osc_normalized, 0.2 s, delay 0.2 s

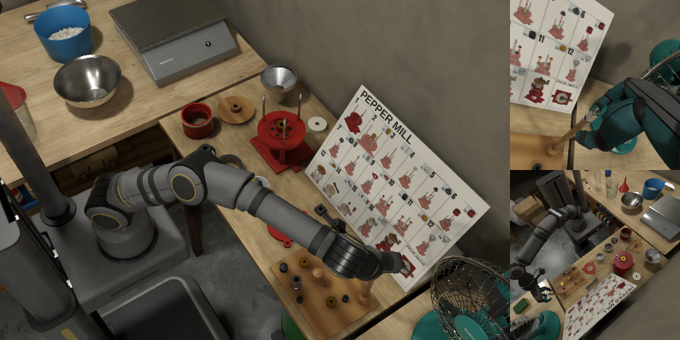R 460 -433 192, 10 18 -98, 89 -46 0, 18, tips 13 18 104, 13 61 105, 5 37 63. Base. Camera -2 -683 1183, 31 49 -81, 84 -54 0

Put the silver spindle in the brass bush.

[0.001, 0.004, -0.007, 0.000, 0.000, 0.000, 0.55, 0.000, 0.000, 0.000, 0.000, 0.000, 0.000, 0.000, 0.000, 0.000, 0.000, 0.000, 0.000]
